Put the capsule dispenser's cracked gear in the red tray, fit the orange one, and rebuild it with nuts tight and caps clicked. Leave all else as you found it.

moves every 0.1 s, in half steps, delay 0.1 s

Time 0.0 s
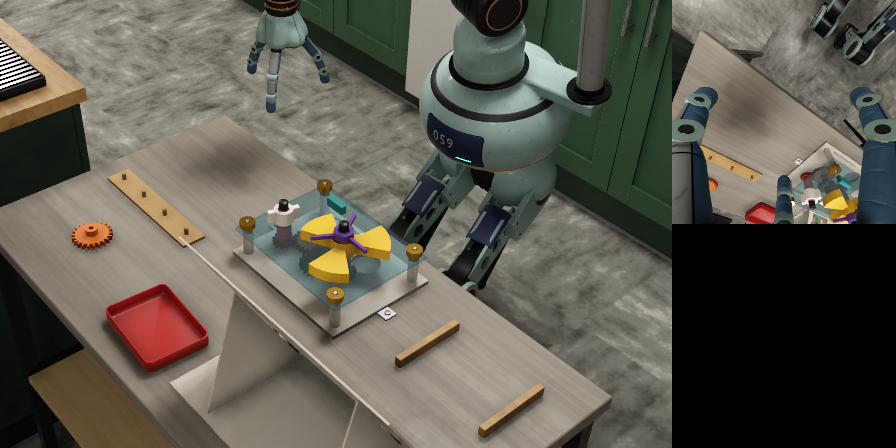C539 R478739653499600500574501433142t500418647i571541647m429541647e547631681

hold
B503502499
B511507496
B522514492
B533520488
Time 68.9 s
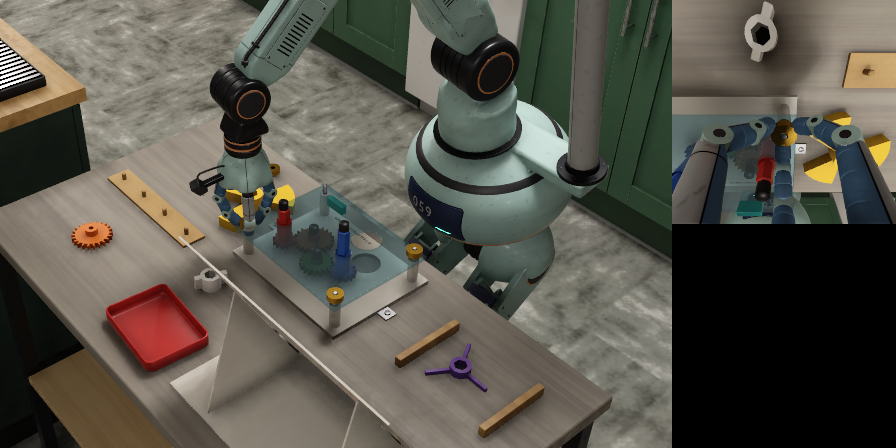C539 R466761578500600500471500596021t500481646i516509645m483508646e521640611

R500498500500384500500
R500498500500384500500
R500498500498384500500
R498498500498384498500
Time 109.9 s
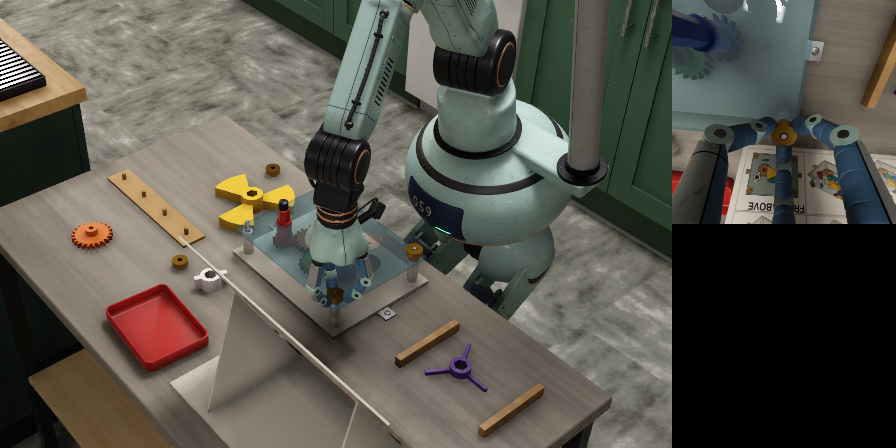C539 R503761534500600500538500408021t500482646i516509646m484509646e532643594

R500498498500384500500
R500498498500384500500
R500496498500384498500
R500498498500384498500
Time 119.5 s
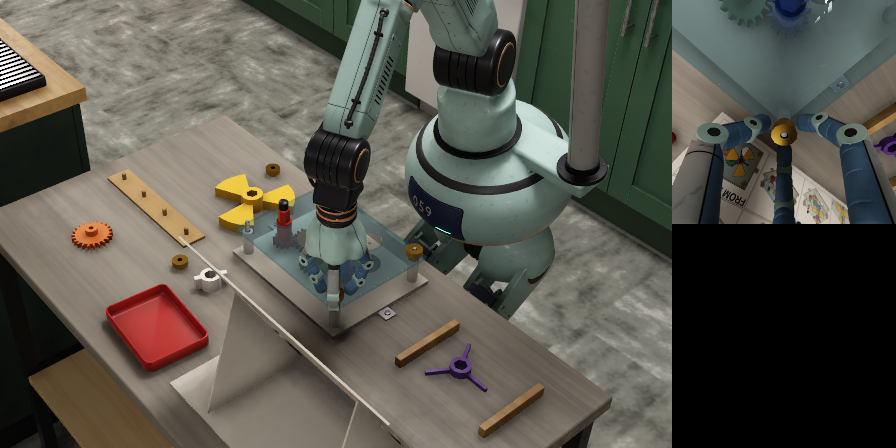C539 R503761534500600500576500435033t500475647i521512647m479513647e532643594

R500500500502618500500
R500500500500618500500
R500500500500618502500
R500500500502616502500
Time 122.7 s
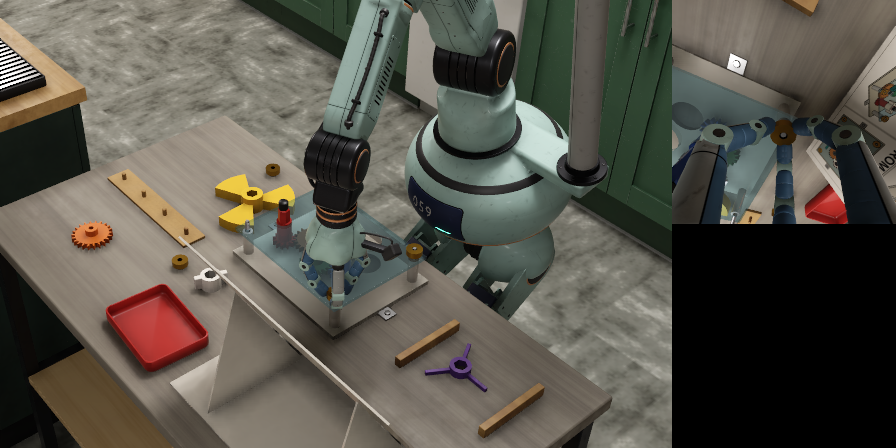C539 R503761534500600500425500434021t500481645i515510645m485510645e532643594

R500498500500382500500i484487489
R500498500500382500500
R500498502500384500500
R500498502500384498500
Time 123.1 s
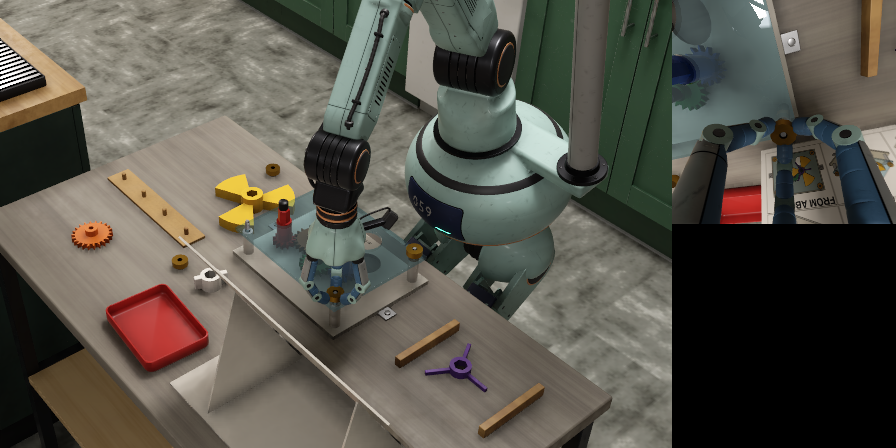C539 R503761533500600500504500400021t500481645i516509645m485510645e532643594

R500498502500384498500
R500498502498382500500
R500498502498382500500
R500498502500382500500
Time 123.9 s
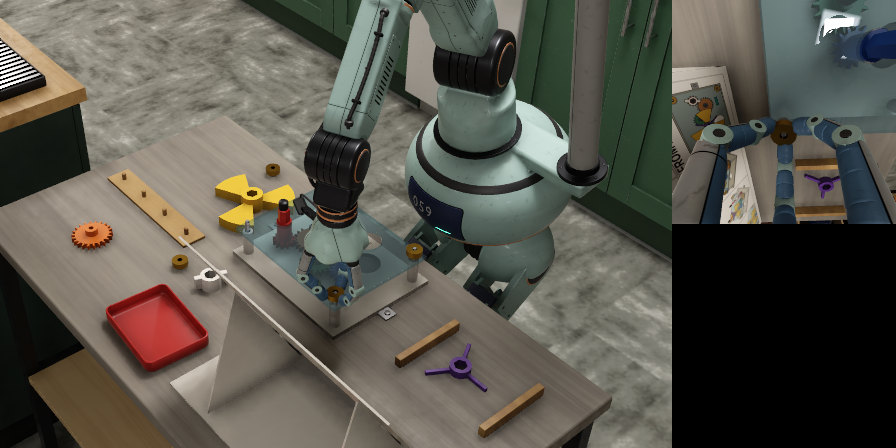C539 R503760534500600500594500535021t500481645i516509645m485510645e532643594

R498498500498390500500
R498498500500432500500
R498498500500476500500
Rm517489490
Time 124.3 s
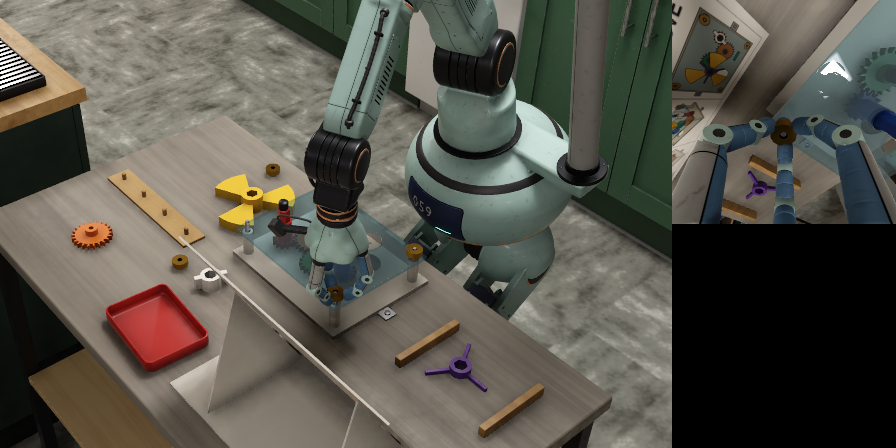C539 R503760534500600500563500578021t500481645i516509645m485510645e533643594

hold
Rt500511495i488490493m513491493
Rt500504499i496496498m505497498
Rt500499500i501500500m499501500
Rt500497500i503502500m498502500
hold
R500500500
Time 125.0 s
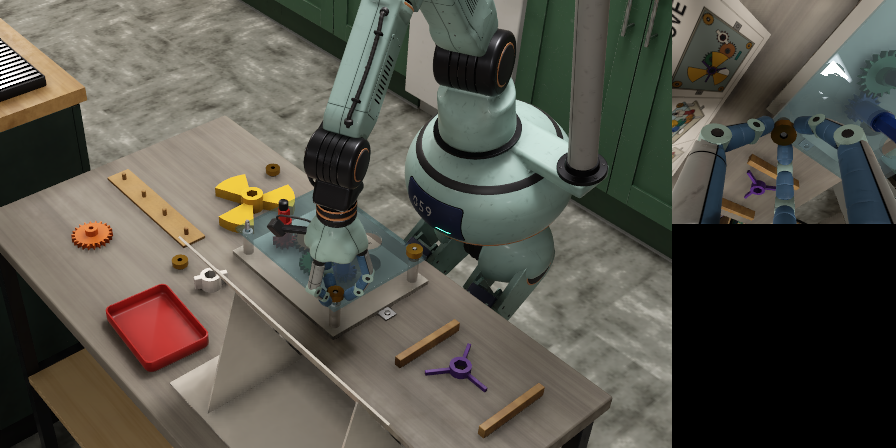C539 R503760534500600500563500578026t500479646i518511646m483512646e533643594

Rm500500499
hold
R500500500500508500500
R500500500500550500500
R500500500500594500500
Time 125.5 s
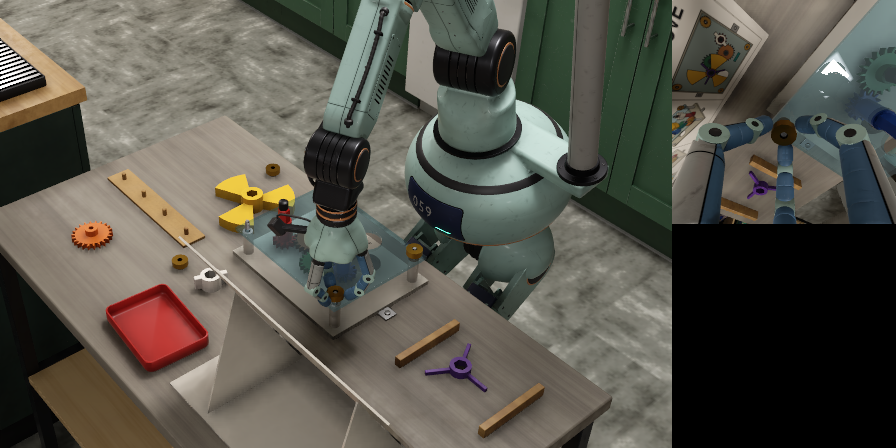C539 R503760534500600500569500573028t500478646i519511645m482512645e533643594

R500500500502614500500
R500502500502616500500m499500500
R500502500502618502500t500498501i501500501m498500501
R500500500500616502500i502501501m497500501
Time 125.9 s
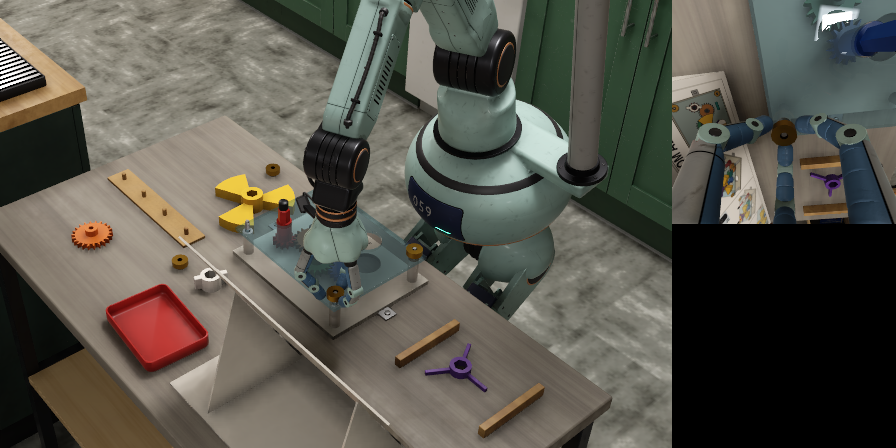C539 R503760534500600500600500496028t500478646i519511645m482512645e532643594

R500498500500616500500
R500500500500618500500t500499500
R500500500502618500500t500499500
R500500500502618500500i501500500m499501500
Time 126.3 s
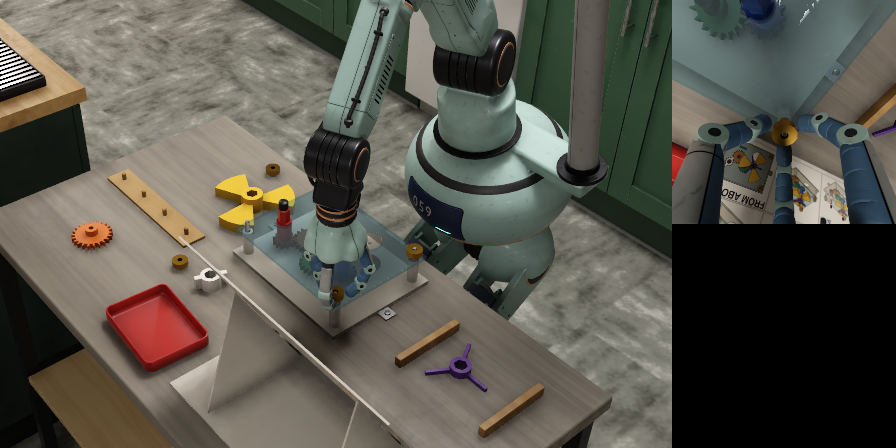C539 R503760534500600500559500420032t500476646i521512646m480512646e533643594

R500500500500616502500
R500500500500616502500
R500500500500618500500
R500500500500616500500
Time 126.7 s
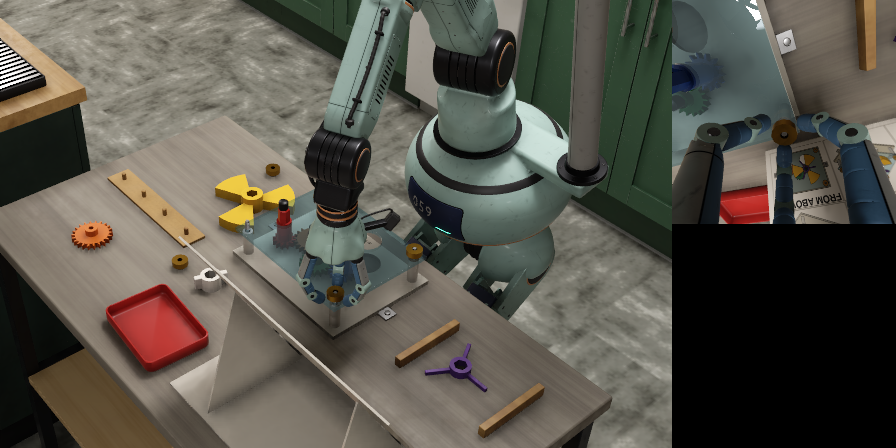C539 R503760534500600500475500403033t500476647i521512646m479513646e533643594

R500500500502616500500
R500500500502618500500
R500500500500618500500
R500500500500616502500
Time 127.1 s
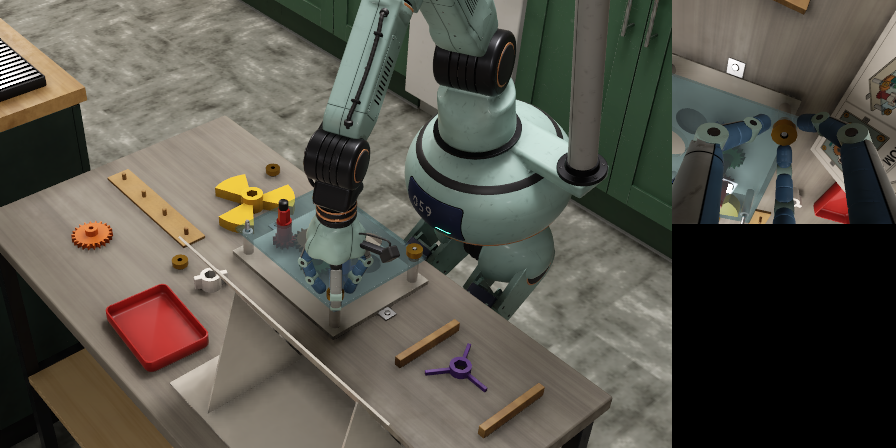C539 R503760534500600501409501459033t500476647i521512646m479513646e532643594

R500500500500616502500
R500500500500616500500
R500500500500616500500
R500500500502618500500
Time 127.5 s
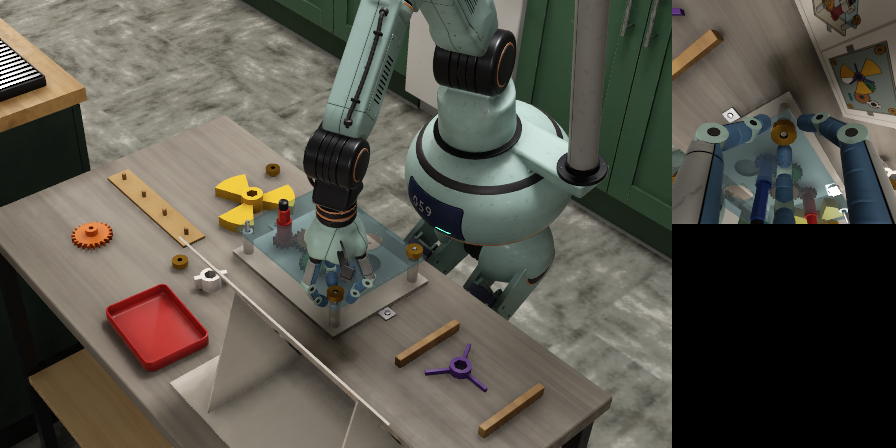C539 R503760534500600500411501545033t500476647i521512646m479513646e532643594

R500500500502616502500
R500500500500616502500t500506500i495498500m504497500
R500500500500618502500t500502500i498499500m501499500
R500500500500608500500t500507498i491495497m508495497
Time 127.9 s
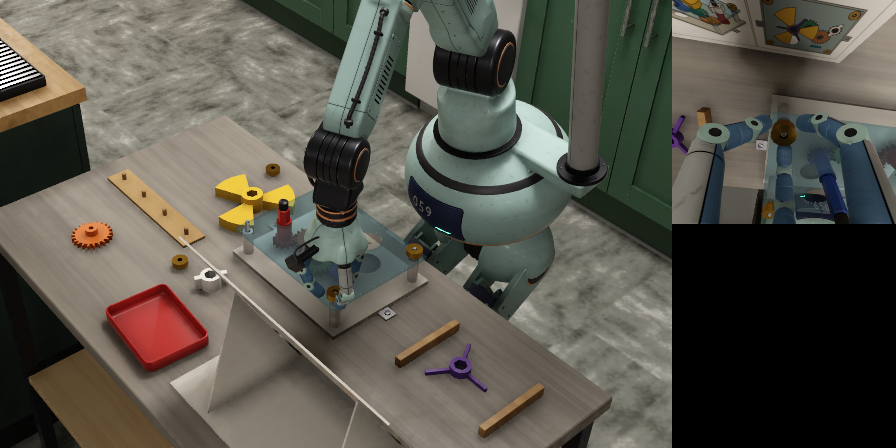C539 R503760534500600500479500598029t500478647i520511646m480512646e533643594

R502500500500568500500t500505500i496498500m503498500
R500500500500514500500i497498501m500500501
R500500500500454500500t500504498i495498498m504498498
R500502500500408500500t500509494i487493492m513492493
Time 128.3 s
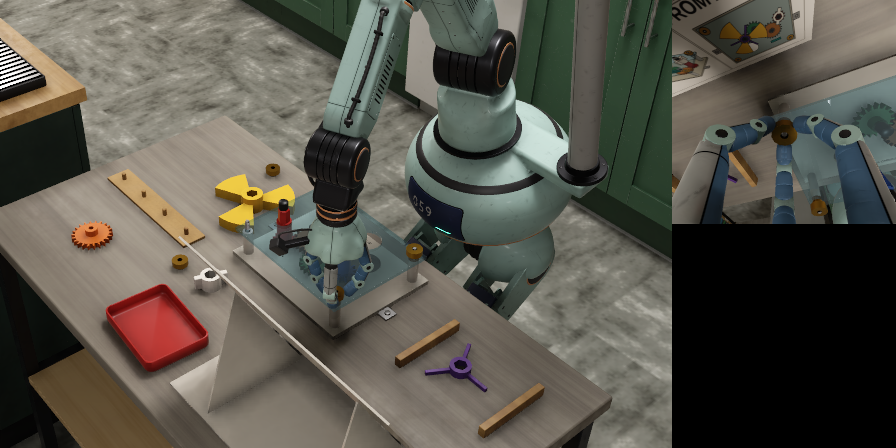C539 R503760533500600499512501599024t500481647i517510647m482511647e533643594

R500502500500388500500t500515491i480488486m521489487
R500500500500382498500i482488488m520490489
R500498500500382498500
R500498500498384500500
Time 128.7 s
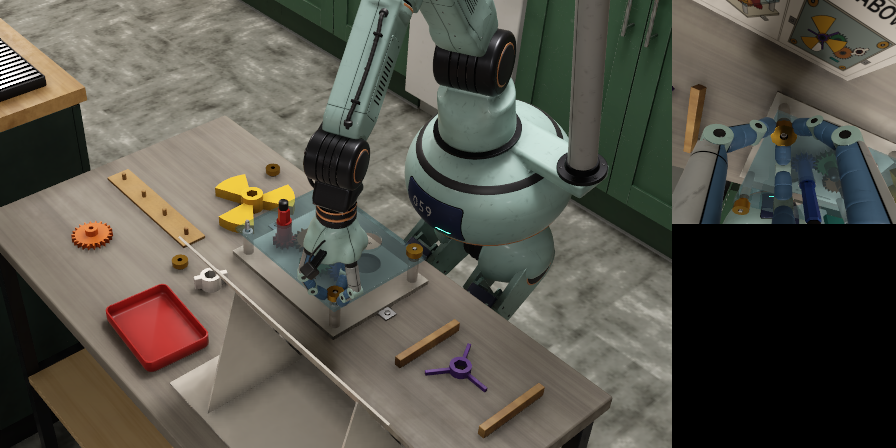C539 R503761534500600500434500575021t500482645i515510645m483509645e532643594

R500498500498382500500m519492490
R500498500500384500500
R500498500500384498500
R500498500500384498500
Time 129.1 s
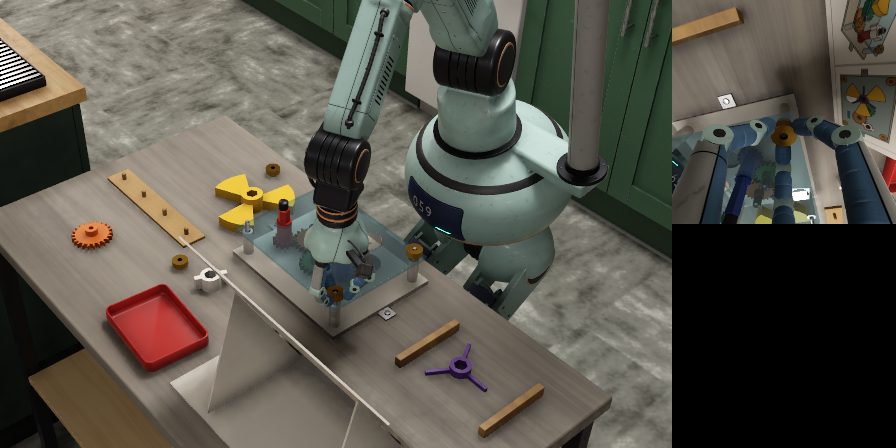C539 R503760534500600500400500496021t500482645i515510645m483509645e533643594

R500498500498384500500
R500498500498382500500
R500498500500382498500
R500498500500382498500
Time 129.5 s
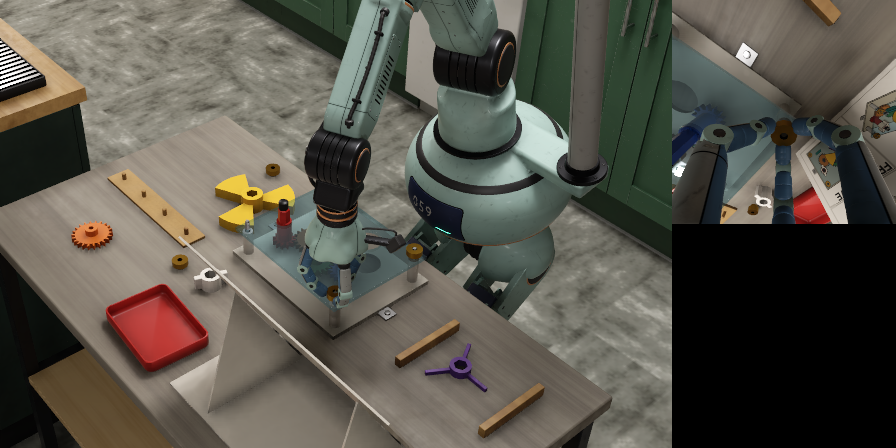C539 R503760534500600500441500419021t500482645i515510645m483509645e533643594

R500498500500384500500
R500498500498382500500
R500498500500382498500t500514493i483487489m520493490
R500498500500384500500
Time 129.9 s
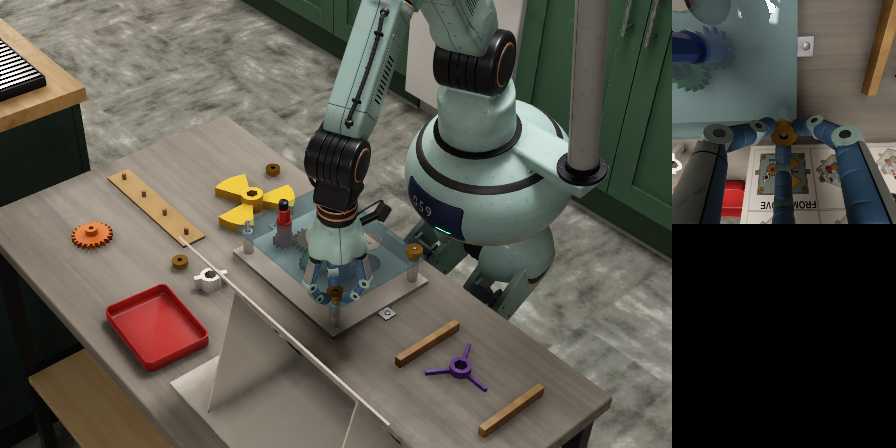C539 R503760534500600500535500406021t500482645i515509645m483509645e532643594

R500498500500382500500
R500498500500382498500
R500498500500384498500
R500498500498382500500
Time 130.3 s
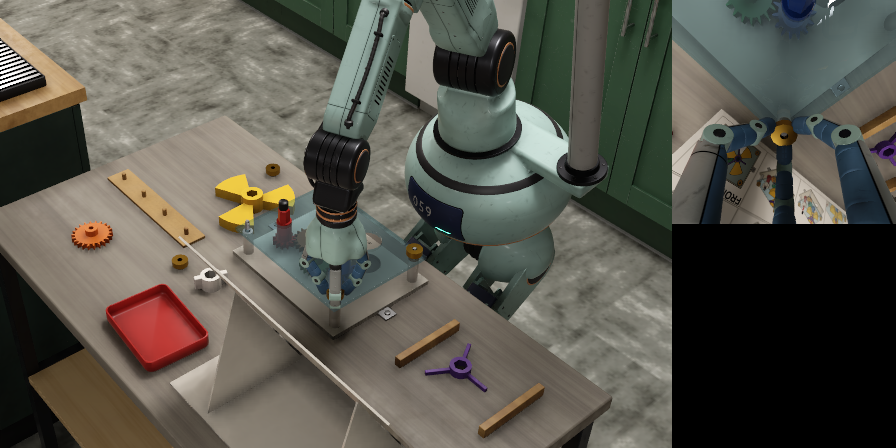C539 R503760534500600501591500459021t500482645i516509645m484510645e532643594

R500498500498382500500
R500498502500382500500i481489488m518491490
R500498502500384498500
R500498500500392498500
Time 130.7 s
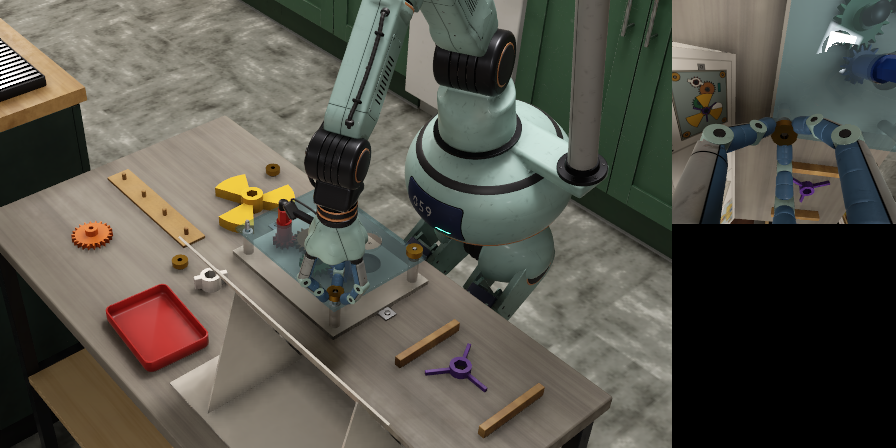C539 R503760534500600500589500545021t500482645i516509645m484510645e533643594

R500498500498432500500
hold
R500498500500496500500
hold
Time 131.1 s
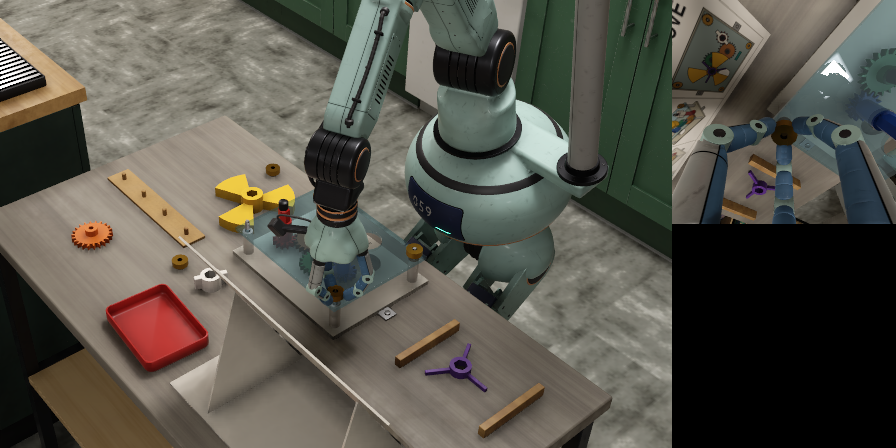C539 R503760534500600500564500577021t500482645i516509645m484509645e533643594

Rt500511495i485491492m514494493
Rt500504499i495497498m505498498
Rt500499500i501500500m499500500
Rt500497500i503501500m497501500
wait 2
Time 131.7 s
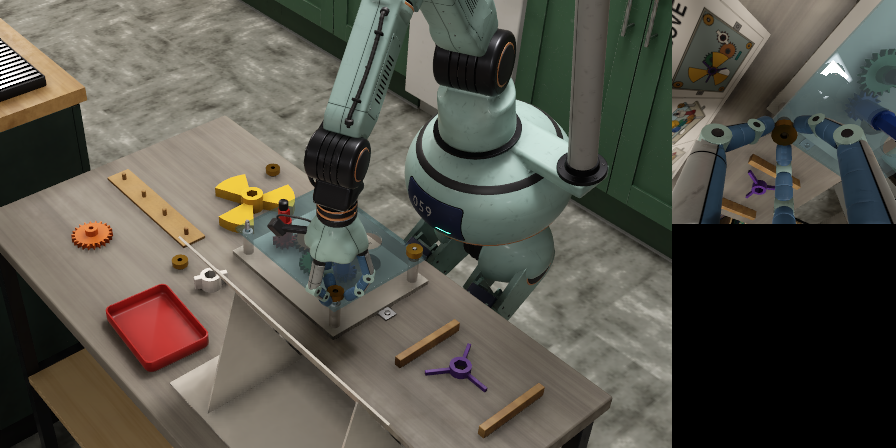C539 R503760533500600500563500577027t500479646i519510646m481511645e533643594

R500500500500508500500t500499500i501501500m500501500
R500500500500550500500t500498500i502502500m499501500
R500500500500594500500t500497501m498501501
R500500502502614500500i502501501m498501501
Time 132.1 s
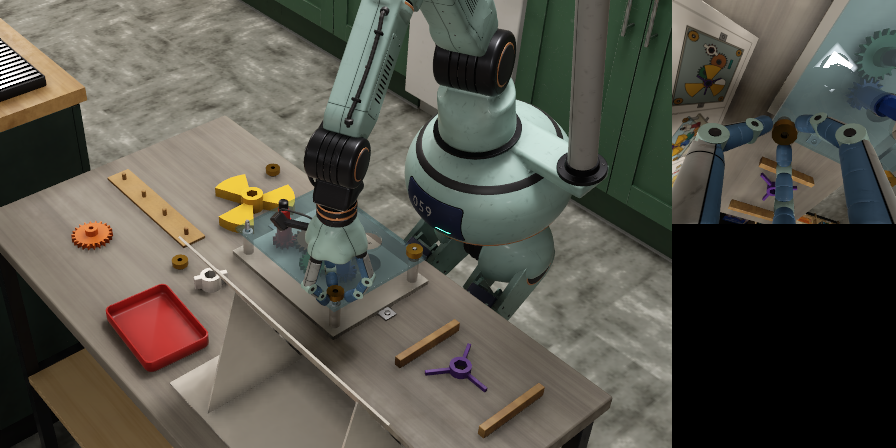C539 R503760533500600500587500549030t500477646i520512646m480511645e533643594

R500502502502618500500i501501501
R500502500500618502500
R500500500500618502500
R500498500502618500500
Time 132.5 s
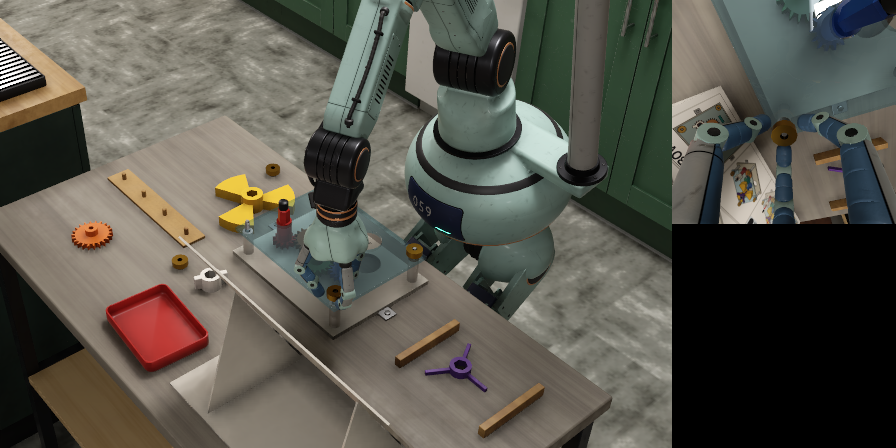C539 R503760534500600500596500473033t500476646i522513647m479512646e533643594

R500500500502618500500
R500502500500618500500
R500500500500616500500
R500498500502618500500
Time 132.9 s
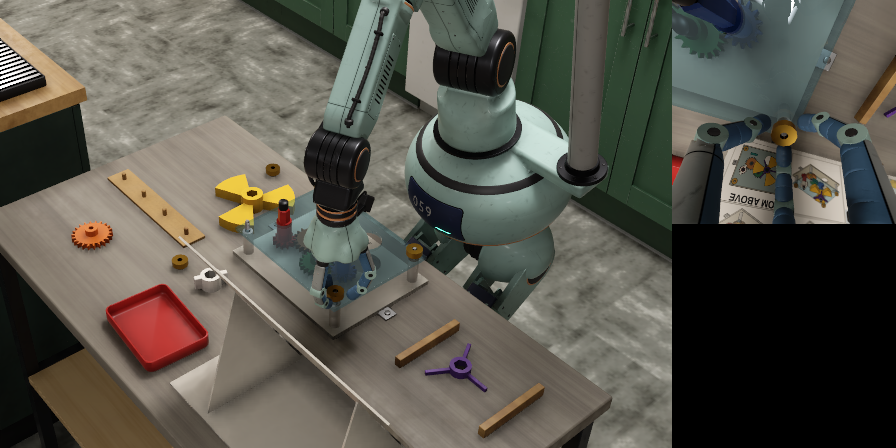C539 R503760534500600500539500408033t500476646i522513647m479512646e533643594

R500500500502618500500
R500500498500616502500
R500500500500618502500
R500500500500618500500
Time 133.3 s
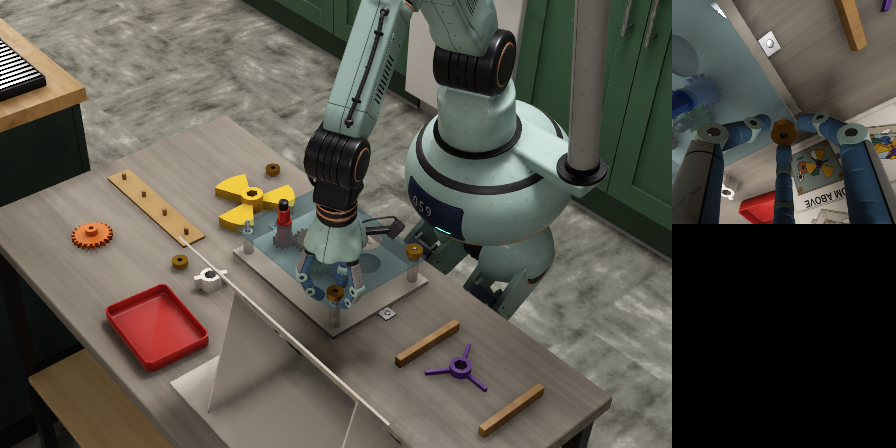C539 R503760533500600500453500412033t500476646i522513647m479512646e533643594

R500500500500618500500
R500500500502618500500
R500500500502618500500
R500500500500616502500
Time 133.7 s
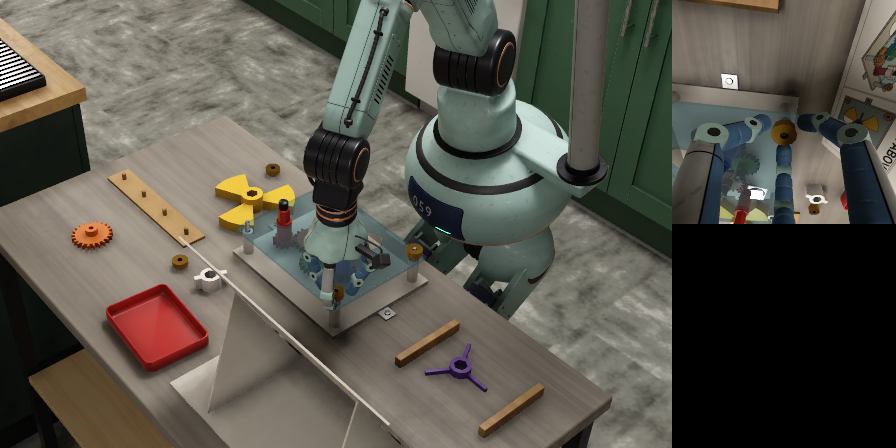C539 R503760534501600500402501483033t500476646i522513647m479512646e533643594

R500500500500616502500t500506500i495497500m504498501
R500500500500618500500t500502500i498499499m501500500
R500500500500610500500t500505498i493496497m506497497
R500500500502566500500t500505500i496497500m505497500
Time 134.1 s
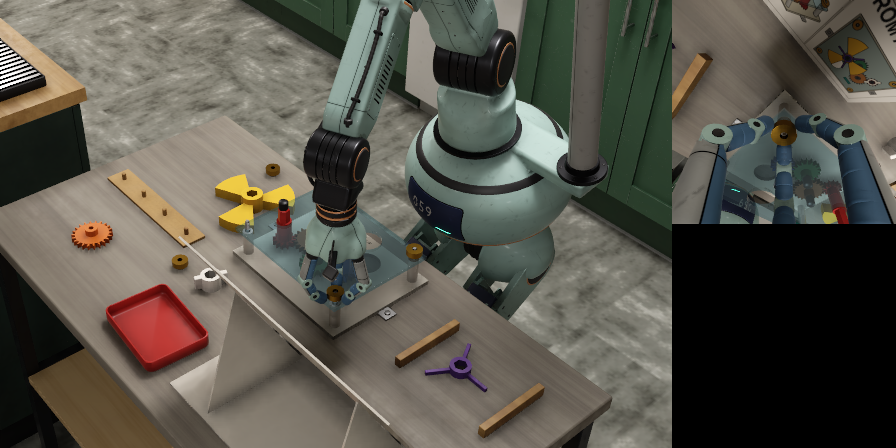C539 R503760534500600500431501572026t500479646i518511646m482511646e533643594

R500500500500516500500t500500501i498498501m503498501
R500500500500458500500t500501500i499500500m500499500
R500500500500412500500t500505497i493497496m506496496
R500502500500392500500t500509495i489494493m511495493
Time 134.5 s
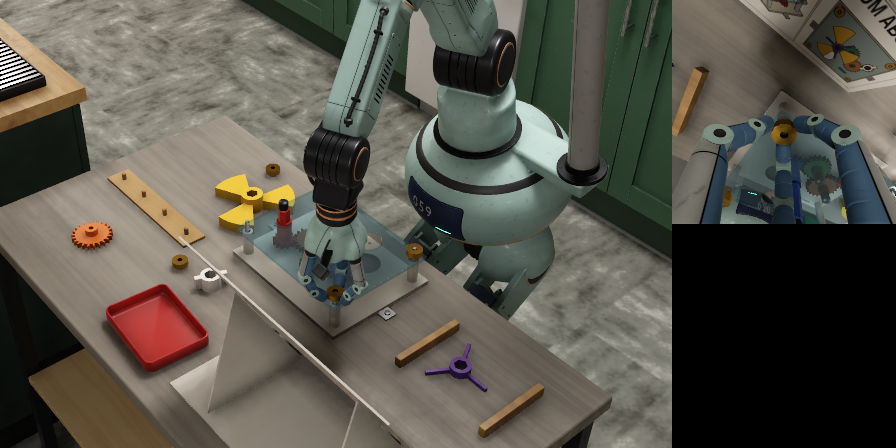C539 R503760534500600500416500554024t500480646i517511646m482509646e533643594

R500500500498390500500t500509495i489492493m513495493
R500498500498388498500t500508496i490492494m512496494
R500498500500388498500
R500498498500390500500m512497495
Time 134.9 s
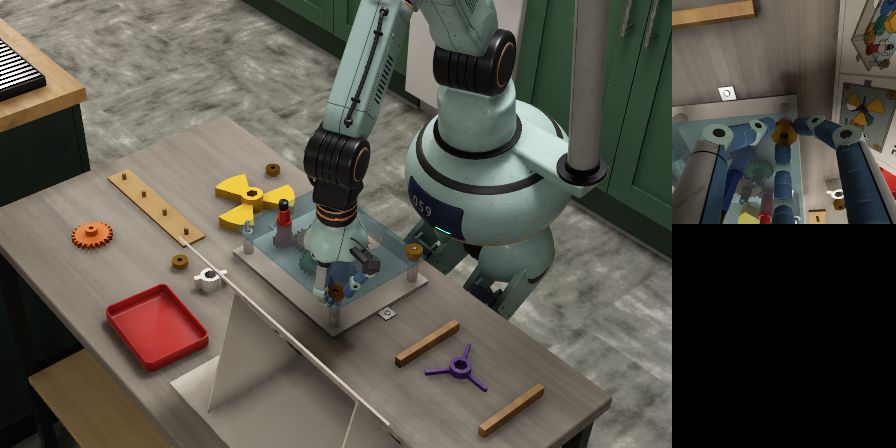C539 R503760534500600500402500482022t500481645i516510645m483508645e533643594

R500498498498392500500
R500498500498390498500
R500498500500388500500
R500498500500390500500
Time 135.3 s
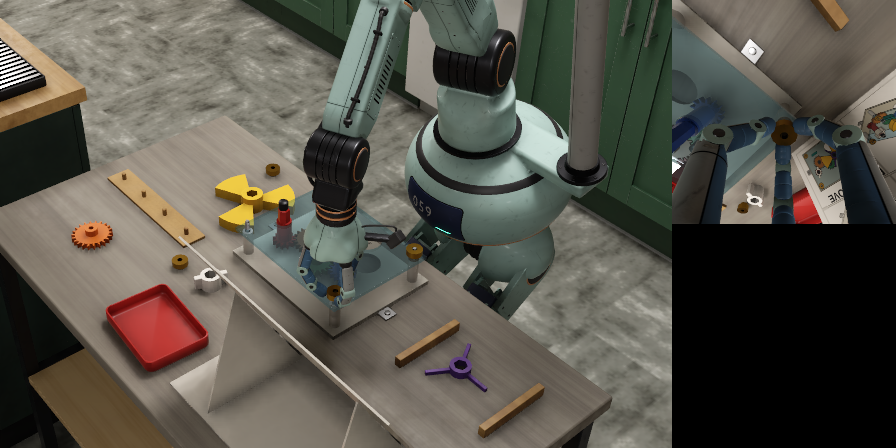C539 R503760534500600500447500415022t500481645i516510645m483509645e532643594

R500498500500390498500
R500498500500392498500i490492494m512498495
R502498500498390500500
R502498500498388500500
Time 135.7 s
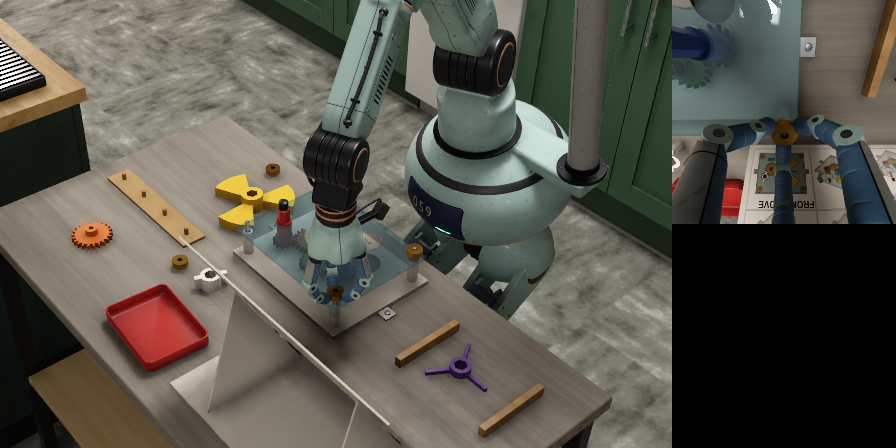C539 R503760534500600500528500404022t500481645i516510645m484509645e532643594

R500500500500390500500
R500500500500390500500
R502500500500390500500
R502500502500392500500
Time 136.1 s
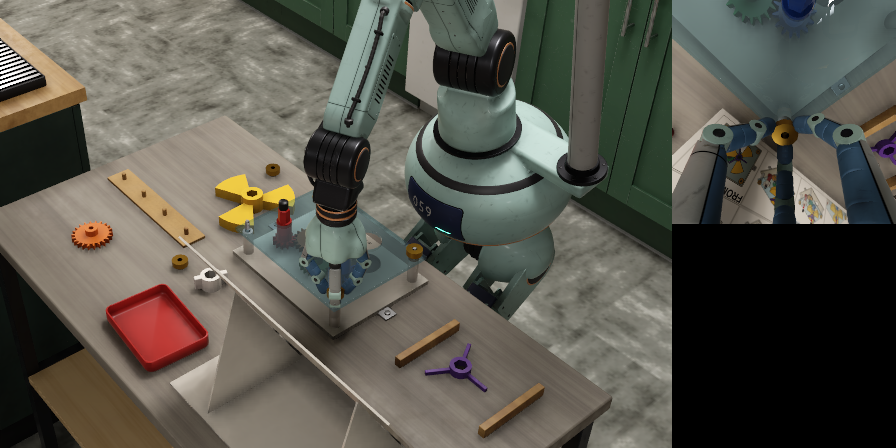C539 R503760533500600500590500457022t500482645i518509645m485510645e533643594

R500500502500392498500t500507497i487493493
R500500502500390498500
R500500502500398500500
R500498502500436500500
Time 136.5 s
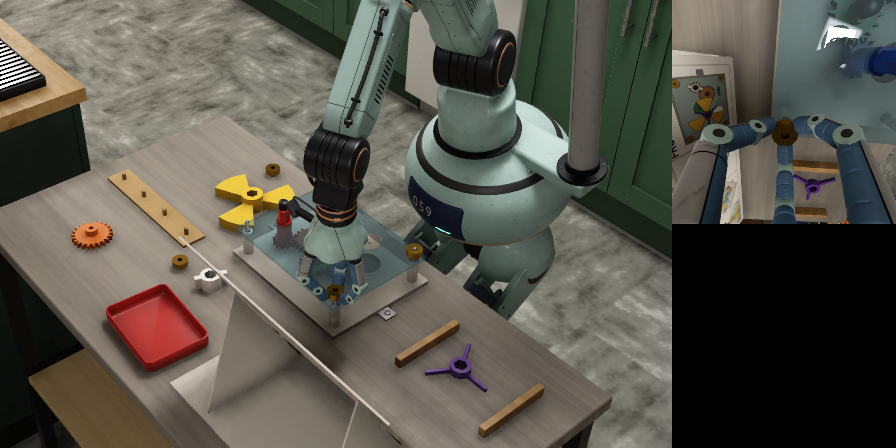C539 R503760533500600500593500538022t500482645i517509645m485510645e533643594

R500496502
R500494502
R500492500t500505498i489494495m508497496
Rt500506497i488494494m510497495
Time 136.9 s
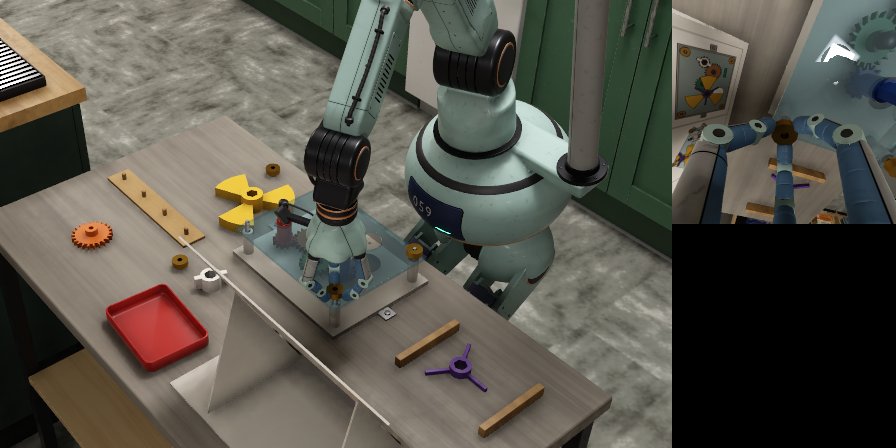C539 R503759534500600500584500555022t500481645i517509645m485510645e533643595

Rt500505498i489495495m508497496
Rt500504499i491496496m506499498
hold
R500496502
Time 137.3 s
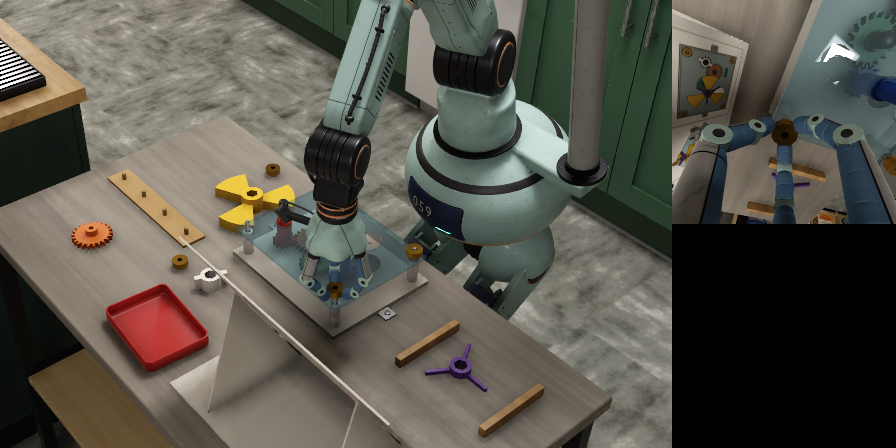C539 R503759534500600500584500554022t500481646i517510645m484510645e533642595

R500482500
R500470498500504500500
R509474491500522500500t500505498m508498497
R520490479500544500500
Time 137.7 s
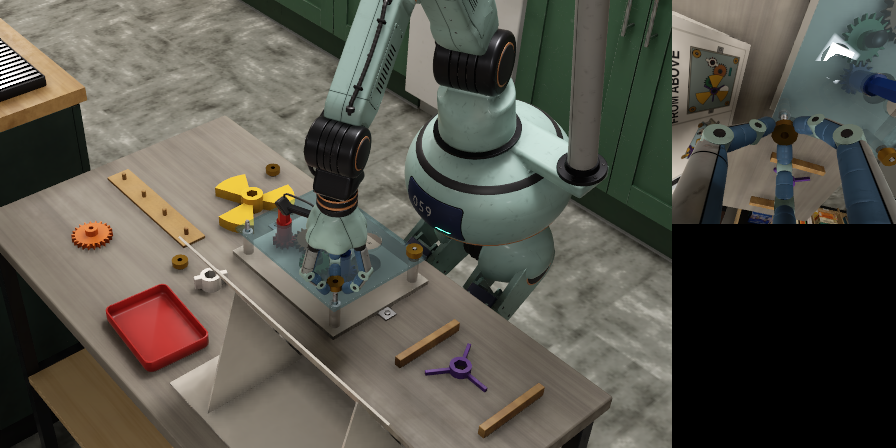C539 R504754533500600500588500548022t500481646i517510645m484510645e534641596

R537512459500566500500i490495495m509497496
R553528440500586500500t500506497i488494494m510497495
R561536428500598502500t500507497i487493494m511496495
R565538427502602502500i487493493
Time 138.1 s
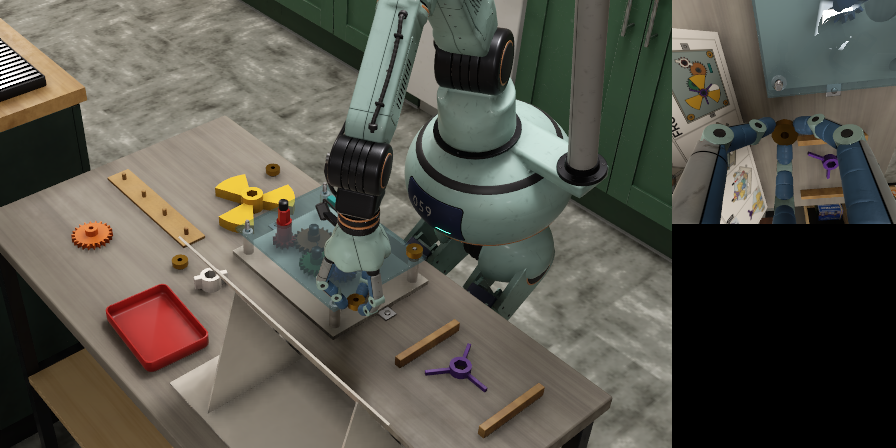C539 R513758523500600500600500498022t500481646i517510645m485510645e535644591

R567538427500604500500
R565538427498604500500
R563538428498604500500
R561538432500598500500
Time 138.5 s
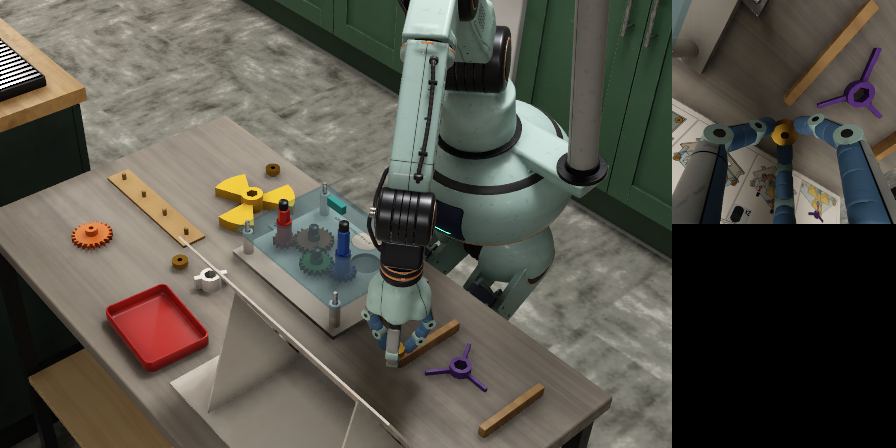C539 R527766506500600500570500428022t500481646i517510645m485510645e540653578

R550536443500580500500
R535532462498554500500
R517526481498530500500
R504522494
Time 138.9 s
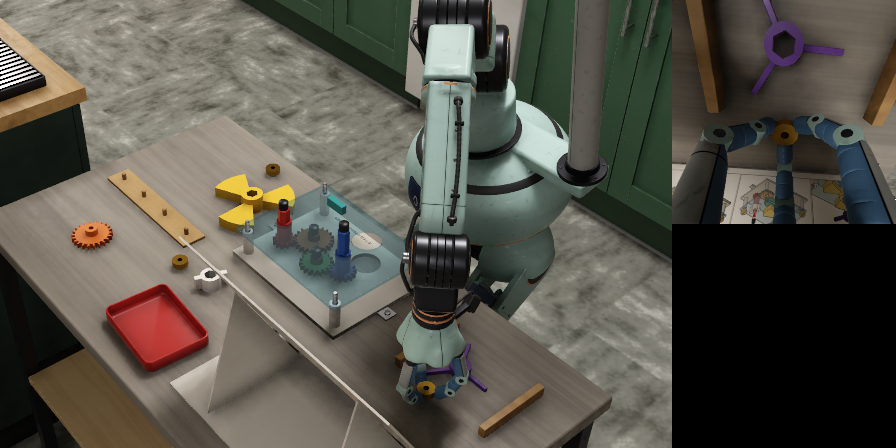C539 R537775495500600500523500403022t500481646i517510645m485510645e544664567

R498514500
hold
hold
hold
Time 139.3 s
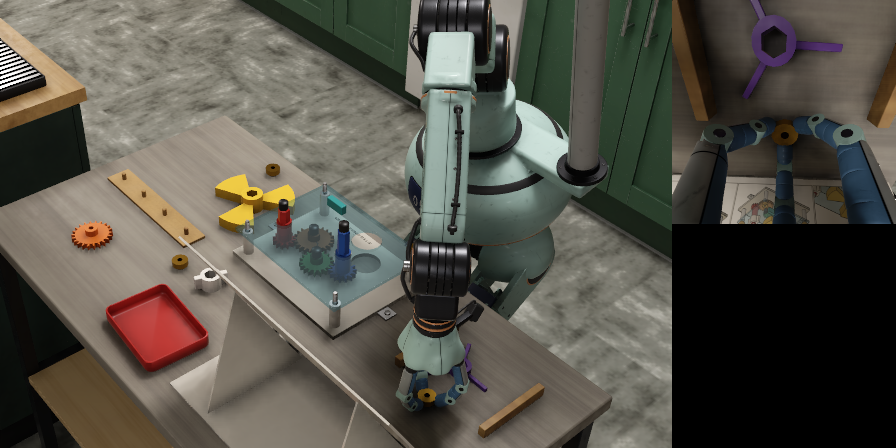C539 R537776495500600500522500402022t500481646i517510645m485510645e544665566

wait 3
R500502500t501507497i486494493m510496496
hold
hold
Rt501505498i490495495m508497497
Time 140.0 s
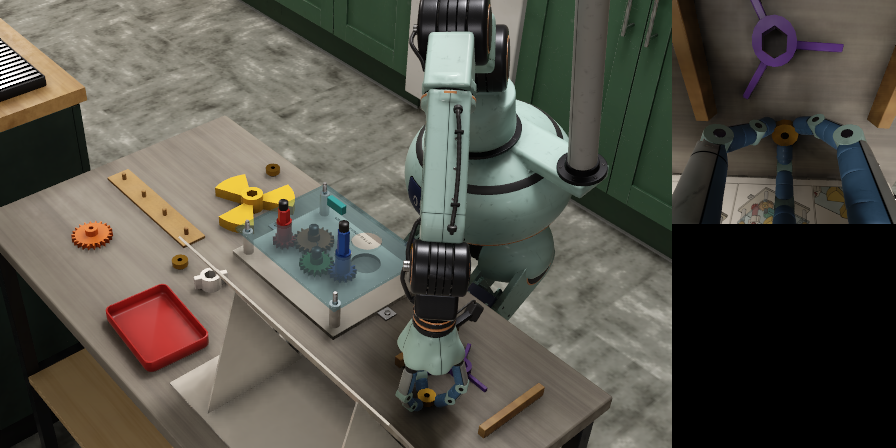C539 R537776495500600500522500403022t500482645i517510645m484510645e544665566

Rt500502500i496498499m503499499
Rt500499500i501500500m499501500
Rt500497500i503501500m497502500
Rt500495500i504502500m496502500
Rt500496500m497502500
Rt500497500i502501500
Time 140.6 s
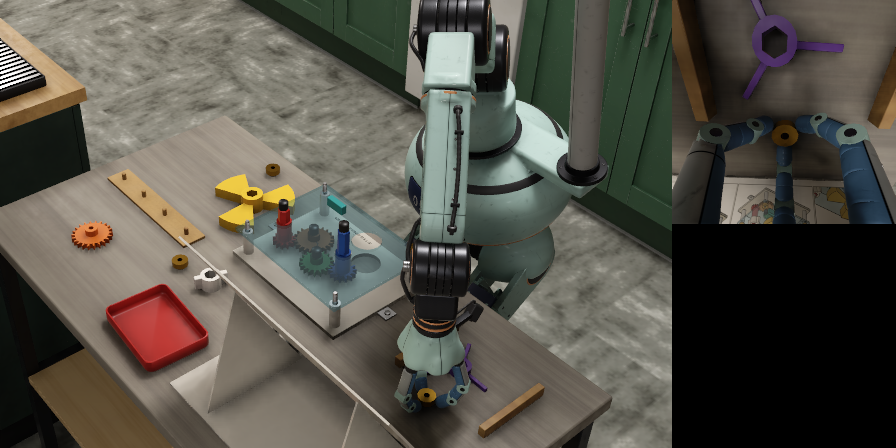C539 R537777495500600500522500403029t500478646i520512645m481511645e544665566

Rt500498500
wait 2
R500482500
R500466502500506500500
R499464518500534500500t500499501i501501501m498501501
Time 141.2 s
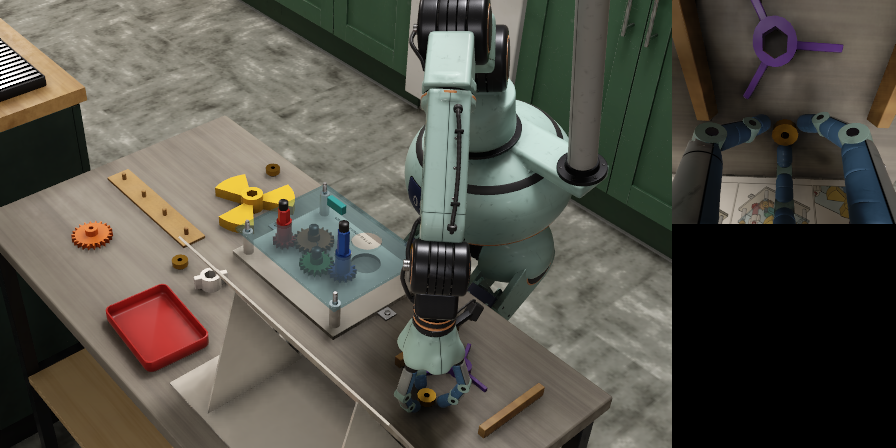C539 R537774495500600500522500402033t500475646i521512646m480512645e544663568

R500470534500566502500t500498501
R498476554502588502500i502501501m497501501
R499478570502600500500
R496478578500606500500
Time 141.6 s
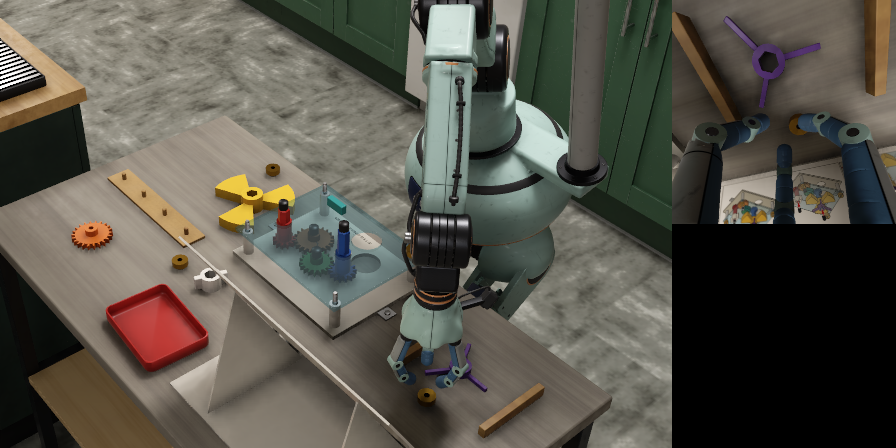C539 R537768503500600500479500402036t500474647i522513646m478513646e544656573

R498478578500606500500
R498478578502606500500
R496478576502606500500
R496478576502608500500
